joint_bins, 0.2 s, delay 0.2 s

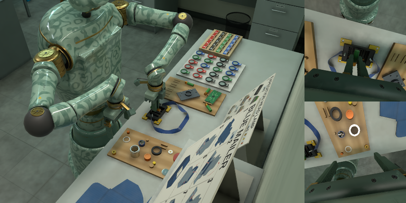R joints 103 57 -99 136 120 -102 110, 350 -214 130, -1 0 -100, 1 -100 0, 110. L joints 100 15 -110 110 109 -85 119, 388 25 51, 0 1 -100, 1 100 1, 13. Torso joints 299. Base. Camera 898 -881 1049, -37 63 -68, 87 49 -2

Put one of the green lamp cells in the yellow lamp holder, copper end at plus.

128 128 128 128 128 128 128 255 125 128 127 126 124 130 126 14 128 128 128 128
